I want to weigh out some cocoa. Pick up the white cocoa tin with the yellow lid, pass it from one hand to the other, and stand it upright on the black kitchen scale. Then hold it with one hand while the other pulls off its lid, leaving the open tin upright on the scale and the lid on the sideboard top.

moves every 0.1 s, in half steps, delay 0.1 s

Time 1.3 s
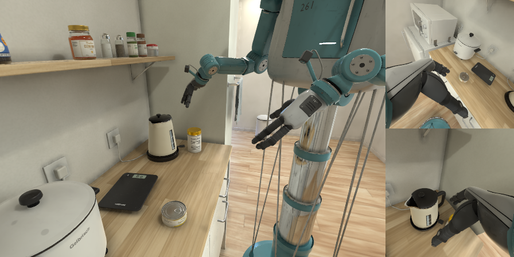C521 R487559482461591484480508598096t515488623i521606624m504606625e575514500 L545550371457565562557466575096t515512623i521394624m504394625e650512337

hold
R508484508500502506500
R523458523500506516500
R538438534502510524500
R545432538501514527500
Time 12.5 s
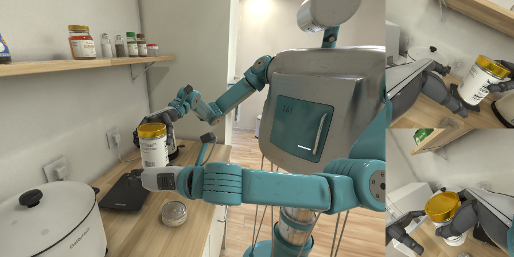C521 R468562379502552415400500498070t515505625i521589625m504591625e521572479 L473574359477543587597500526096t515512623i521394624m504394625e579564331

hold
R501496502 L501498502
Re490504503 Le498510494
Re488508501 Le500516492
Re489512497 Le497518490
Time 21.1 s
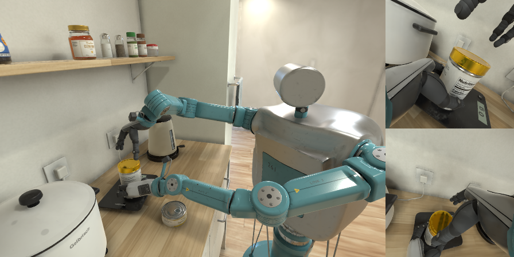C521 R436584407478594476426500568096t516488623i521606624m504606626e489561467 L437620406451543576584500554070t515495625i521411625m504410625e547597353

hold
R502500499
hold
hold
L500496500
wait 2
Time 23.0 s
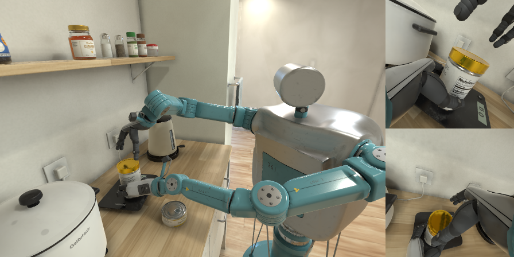C521 R436584407478594476426500568096t516488623i521606624m504606626e489561467 L437619406451543576584500554070t516495625i519411625m503410625e547596353

hold
hold
Lt501460493i501526498
hold
hold
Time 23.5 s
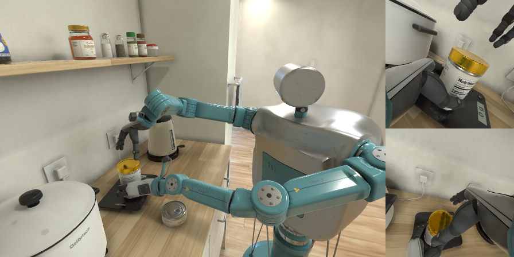C521 R436584407478594476426500568096t516488623i521606624m504606626e489561467 L437619406451543576584500554070t515495625i520411625m504410625e547596353

hold
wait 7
Lt505460493
R500502500t499504502i500498501m500497500 L502500499
R502520499i500497501m500496499 L502504499
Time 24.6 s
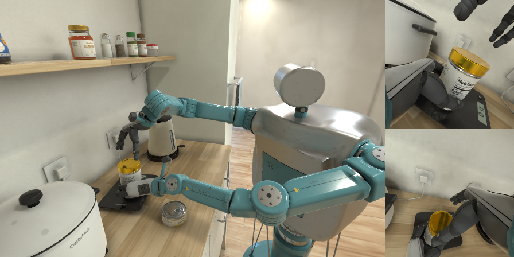C521 R436584407478594476426500568096t516488623i521605624m504606626e489561467 L437619406451543576584500554070t515495625i521411625m504410625e547596353

R502540501i500497501m500497500 L500510500
R501552502 L500510500e498494501
R501552502 L500506500e497492497
R502544499 L499502498e498494499
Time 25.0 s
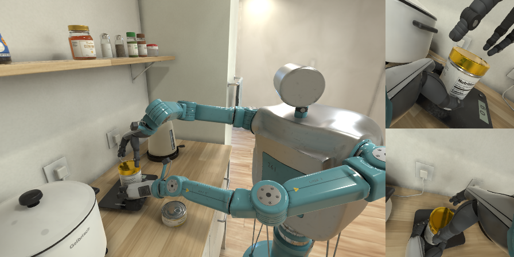C521 R437594407478594476426500568096t515492624i521603625m504603625e488566469 L437621406451543576584501554070t515495625i521411625m504410625e547596353

R502534499 L500504500e498496501
R500520500
hold
hold
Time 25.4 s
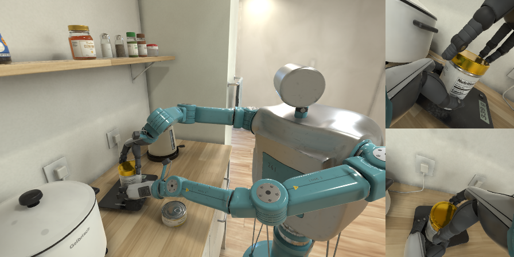C521 R437599407478594476426500568096t515492624i521602625m504603625e488568470 L437622406451543576584501554070t516495625i521411625m504410625e546595353

hold
hold
hold
L501504502
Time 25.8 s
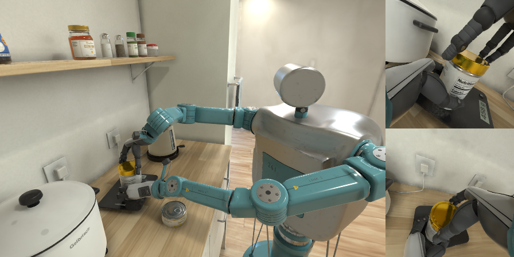C521 R437599407478594476426500568096t515492624i521602625m504603625e488568470 L437622406451543576584501554070t516495625i521411625m504410625e546596353

hold
hold
Rt500504500i500498500m500498500
Rt500506500i500495500m500496500
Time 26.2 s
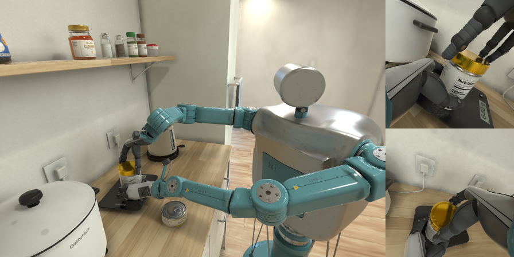C521 R437599407478594476426500568094t515493624i521602625m504602625e488568470 L437622406451543576584501554070t516495625i521410625m504410625e546596353

Ri500495500m500496500
Rt500505500i500496500m500495500
Rt500506500i500496500m500495500
Rt500506500i500496500m500495500
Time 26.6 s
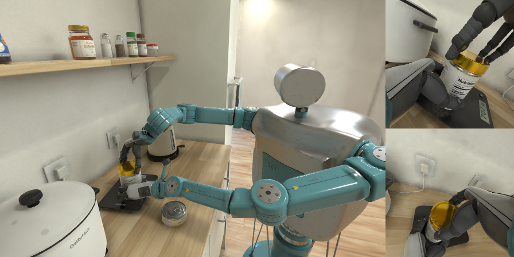C521 R437599407478594476426500568082t515499624i521596626m504596625e488568470 L437622406451543576584501554070t516495625i521410625m504410625e546596353

Rt500501500i500501500m500495500
Rm500500499
Rt501516501i500490501m500496500
Rt502532499i500479501m500491500
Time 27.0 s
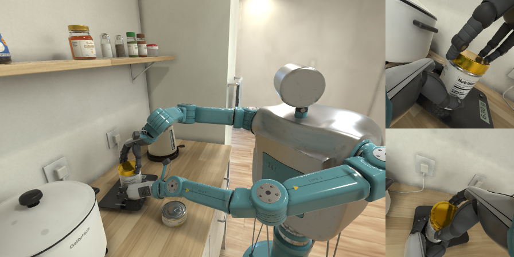C521 R437599407478594476426500568080t515500624i521595626m504595625e488568470 L437622406451543576584501554070t516495625i521410625m504410625e546596354

Rt503543494i500473499m500486499
R500496500 L500506500
R498492501i499473499
R498484501m501486499 L502506499
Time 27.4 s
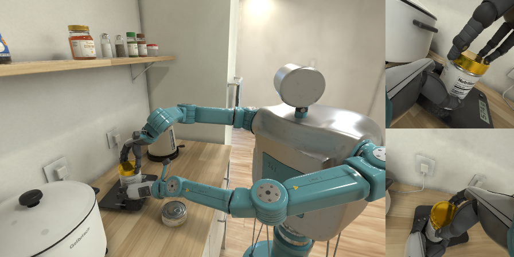C521 R437599407478595476426500568076t515502624i521594626m504594625e488568470 L436622406451543576584501554070t517495625i522410625m504410625e546596354

R500472500 L502506499t501460493
R500460500
R502452508500498500500 L500504500
R513460536500488500500e507478544
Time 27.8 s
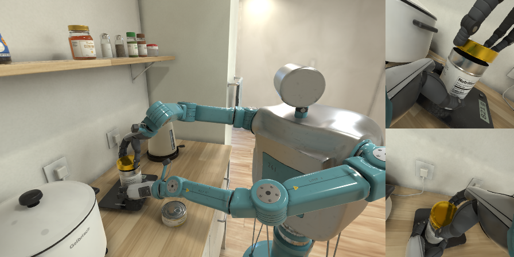C521 R437591408478594476426500567076t515502624i521594626m504594625e489565469 L437622406451543576584501554070t517495625i522410625m505410625e546596354

R527480565500478500500
R541506578499472498500
R552530573501472498500
R564548554501474498500
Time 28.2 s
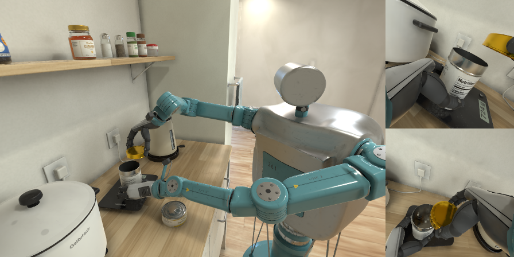C521 R446591422482594472415500552076t515502624i521594626m504594625e493566490 L437622407451543576584501554070t516495625i522410625m504410625e547595354

R572558537501478498500
R577562519503484497500 L499504498
R579566508503486497500
R573572502503488497500e511518528
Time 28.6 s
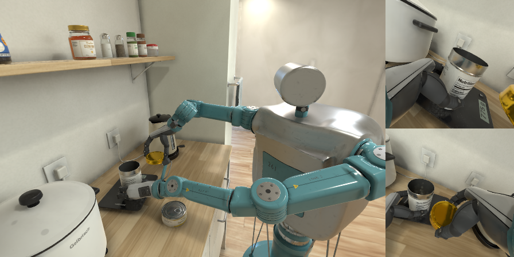C521 R462604427487595472409499540076t515502624i521594626m504594625e498572502 L437622406451543576584501554070t516495625i521410625m504410625e547595354

R563578502501490498500 Lt500460493
R546580500501492498500
R529580501
R513572501
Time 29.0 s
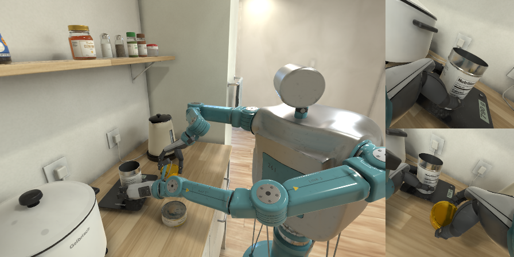C521 R473621427489595472406500535076t515502624i521594626m504594625e500578505 L437622407451543576584501554070t516495625i521410625m504410625e546596353

R504560499499498498500
R500542500
R500528500
R500514500
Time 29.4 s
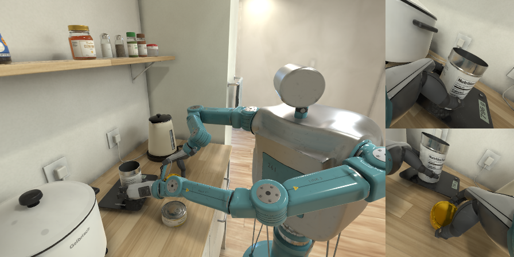C521 R473630427490595472406500534076t515502624i521594626m504594625e500582505 L437622407451543576584501554070t516495625i521410625m504410625e546596353

hold
hold
Rt501521500i499486501m500493500 L500502500t500479499i499514500m500507500
Rt500499500i500499500m500499500 Lt499500500i500501500m500501500
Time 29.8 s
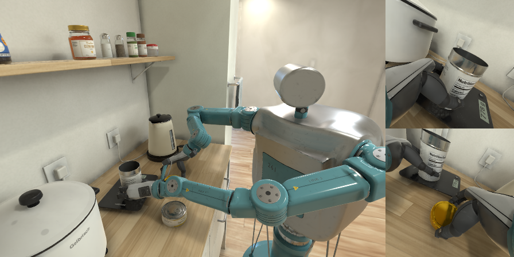C521 R473631427490595472406500534077t515502624i521595626m504594625e500582505 L437622407451543576584501554070t516495625i521410625m504409626e546596353

Ri500501500m500501500 Lt500501500i500499500m500499500
Rt500499500i500502500m500502500 Lt500501500i500498500m500498500
Ri500503500m500503500 L502500499t500501500i500498500m500498500
R500498500t500499500i500503500m500503500 L503498497t500502500i500498500m500497500
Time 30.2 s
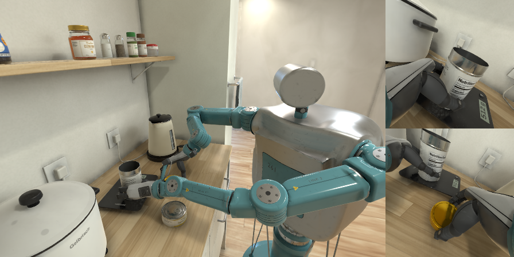C521 R473631427490595472406500534082t515499624i521597625m504596625e500582505 L437622406451543576584501554076t516498625i522408625m505407626e546596353

R500484500t500491499i500505500m500509500 L510490483t500508500i500492500m500492500e504494466
R500468500t500488498i500507499m500510500 L521480463t499512499i499491500m500488500e508490434
R499448498 L538468440t499512498i499492499m500489499e518492402
R500432500 L549460427i500494499e529492389
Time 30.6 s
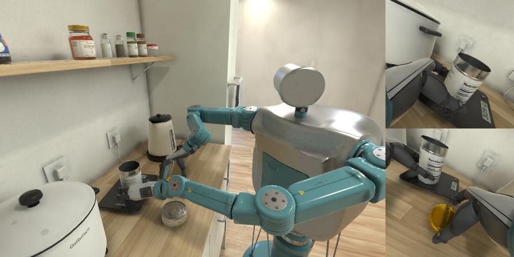C521 R473624427490595472406500534096t515489623i522605625m504606625e500579505 L441618399451543576584501554096t515509624i521398625m504396626e548595340

R500426500t500499500 L550456423m500498500e534486394
R500430500 L547458426t500501500e535480406
R500440500 L539466436
R500452500 L530472449
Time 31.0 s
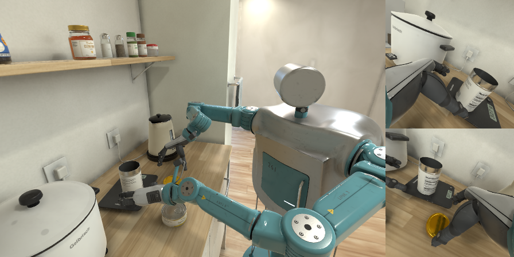C521 R473609427490595472406500534096t515488623i522605624m504607625e500574505 L451609383451543575584501554096t515513623i521394624m504394625e555592320

R500474500 L517482471
hold
hold
R500500500
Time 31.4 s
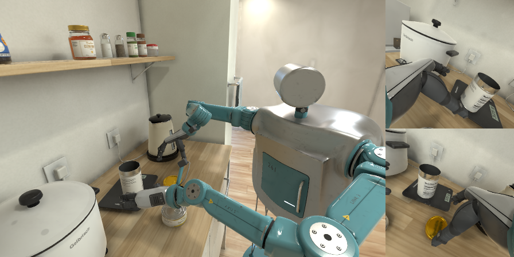C521 R473606427490595472406500534096t515488623i522605624m504607625e499573504 L453607380451543576584500554096t515512623i521394624m504394626e558591316

hold
hold
hold
hold
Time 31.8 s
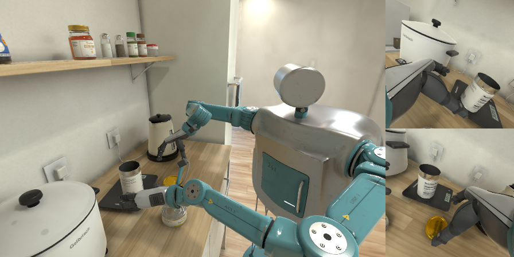C521 R473606427490595472406500534096t515488623i522605624m504607625e499573504 L453607380451543576584500554096t515512623i521394624m504394626e558591316

hold
hold
hold
hold
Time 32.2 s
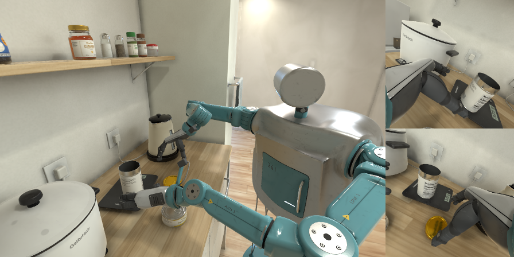C521 R473606427490595472406500534096t515488623i522605624m504607625e499573504 L453607380451543576584500554096t515512623i521394624m504394626e558591316

done
